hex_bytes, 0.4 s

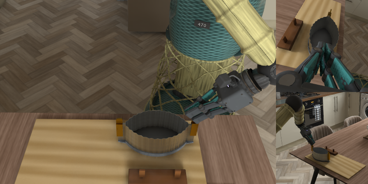R 161 577 526, -71 70 0, 1 0 100, 3. Camera 710, 1 69 72, 100 -2 0

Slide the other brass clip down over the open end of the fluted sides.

79F7FE87C80880080AFFF
